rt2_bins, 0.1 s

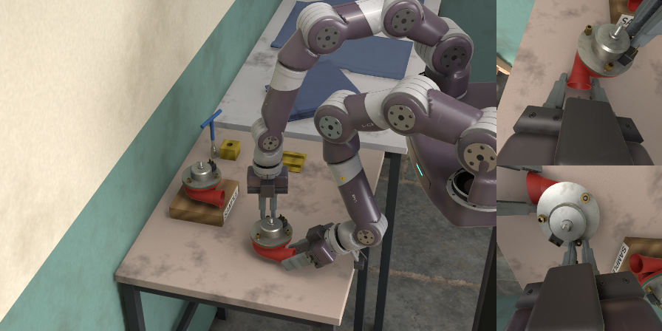R 459 -105 77, 0 1 -100, 100 -6 0, 14. L 407 2 27, 74 -29 -61, -37 -93 0, 46. Base. Camera 506 1338 1269, 0 -81 -59, -100 2 -3

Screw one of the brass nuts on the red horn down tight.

0 130 129 128 128 128 173 218 128 128 128 128 128 128 152 128 128 128
